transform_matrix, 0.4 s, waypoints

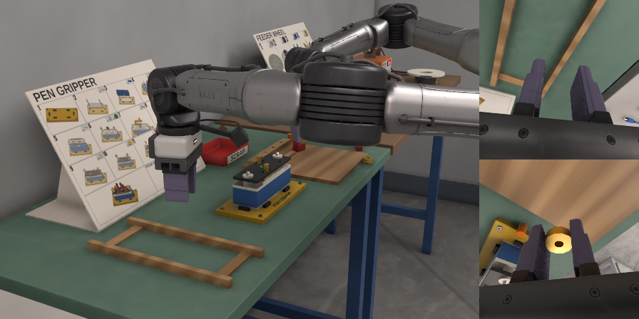R 474 -304 98, 0 0 -100, -88 -48 0, 25. L 644 187 138, 0 0 -100, 5 100 0, 31. Base. Camera 379 1118 518, 16 -93 -32, -99 -17 0
right matrix: 0.478 -0.878 -0.002 0.474 -0.878 -0.478 -0.001 -0.304 0.000 0.003 -1.000 0.098; gripper: 0.025
left matrix: -0.999 0.050 -0.001 0.644 0.050 0.999 0.002 0.187 0.001 0.002 -1.000 0.138; gripper: 0.031
base: 0.000 0.000 0.000

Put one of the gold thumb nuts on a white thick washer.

right matrix: 0.718 -0.696 -0.003 0.504 -0.696 -0.718 -0.002 -0.232 0.000 0.004 -1.000 0.119; gripper: 0.015
left matrix: -0.999 0.050 -0.002 0.644 0.050 0.999 0.002 0.187 0.002 0.002 -1.000 0.138
